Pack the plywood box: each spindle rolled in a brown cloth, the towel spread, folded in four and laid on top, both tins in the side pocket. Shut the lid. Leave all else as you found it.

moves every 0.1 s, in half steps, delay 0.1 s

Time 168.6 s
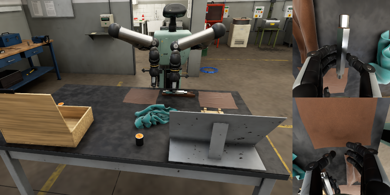C528 R510646571500600500518500598028t500476645i523521646m500522646r477521646e444547589 L543647547499600493482492402018t500519644i523483646m500483646r477483646e612549565

R503496503
L503496503
hold
hold
L501494501 B499497500
B495490500
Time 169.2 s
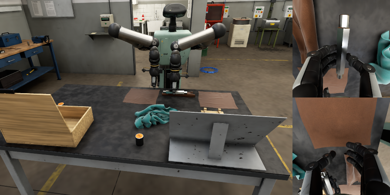C528 R510646571500600500518500598028t500476645i523521646m500522646r477521646e443547589 L543648547499600493482492402018t500519644i523483646m500483646r477483646e612549565

L500494503500500500500 B489479500
B484467500
R493498507 B479457500
Lt500472486i500517493m500517493r500516493 B476450499
B473445499
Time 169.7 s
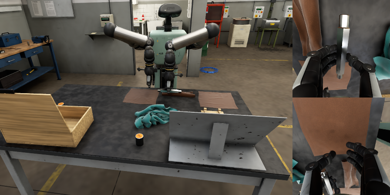C528 R495646580500600500518500598028t500476645i523521646m500522646r477521646e425547600 L528648556498600493482493402018t500519644i523483646m500483646r477483646e594549575

B472443500
B472443500
B473444500
B475449500
B478455500
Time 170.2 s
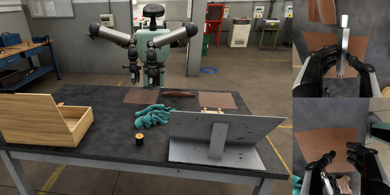C528 R465646597500600500518500598028t500476645i523521646m500522646r477521646e396547616 L498647573499600493482493402018t500519644i523483646m500483646r477483646e565549592

B482464499
B487474500
B492485500
hold
hold
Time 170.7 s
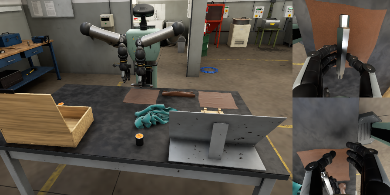C528 R450646605500600500518500598028t500476645i523521646m500522646r477521646e385547622 L484647581499600493482493402018t500519644i523483646m500483646r477483646e554549599

hold
hold
hold
hold
hold
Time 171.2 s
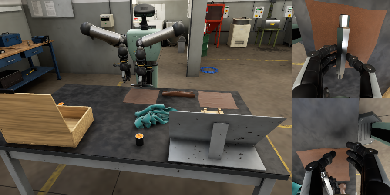C528 R451646605500600500518500598028t500476645i523521646m500522646r477521646e385547623 L484648581499600493482493402018t500519644i523483646m500483646r477483646e554549599

hold
L504516502
L504536502
L506548503
L504548502
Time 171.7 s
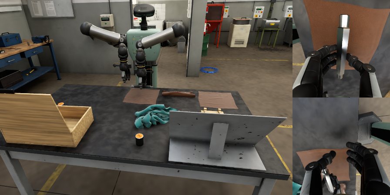C528 R451646605500600500518500598028t500476645i523521646m500522646r477521646e385547623 L484653581499600493482493402018t500519644i523483646m500483646r477483646e553553597

L506542503
L503530503
L503514503
hold
hold
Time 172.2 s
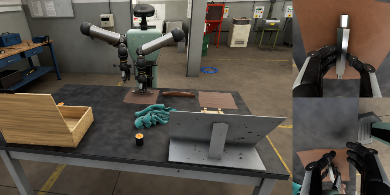C528 R451646605500600500518500598028t500476645i523521646m500522646r477521646e385547623 L485663581499600493482493402018t500519644i523483646m500483646r477483646e552558595

hold
L503498503
L503500503
L501502501
L500502503
L500502503
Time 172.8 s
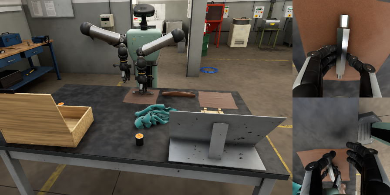C528 R451646605500600500518500598028t500476645i523521646m500522646r477521646e385547623 L485664581499600493482493402018t500519644i523483646m500483646r477483646e552559595

L500500503t500471485i500517494m500517494r500515495
L501494501
hold
L501496501
hold
hold
